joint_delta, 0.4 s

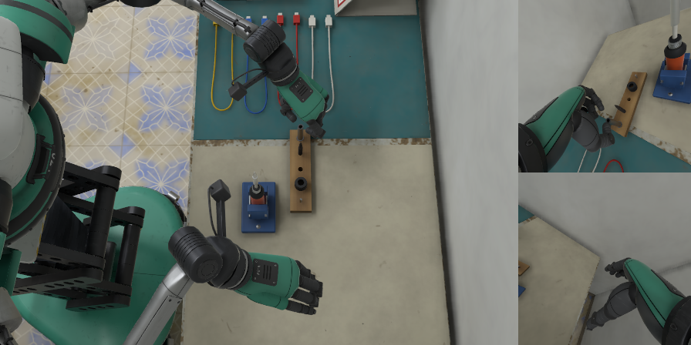R joints 90 50 -58 108 -117 94 -131, 541 -181 276, 0 0 -100, 100 0 0, 96, tips 15 -12 123, 21 106 124, 4 106 125, -13 107 122, -28 104 102. L joints 54 51 -44 102 65 -66 2, 556 191 80, 0 0 -100, -82 57 0, 15, tips 17 -26 107, 17 -68 108, 6 -44 74, -9 -40 65, -21 -39 59. Torso joints 240. Camera 578 -421 1347, -7 37 -93, 99 10 -4

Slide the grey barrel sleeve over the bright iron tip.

L495505502496503507490501t500500500i500500500m500500500r500500500l500499501
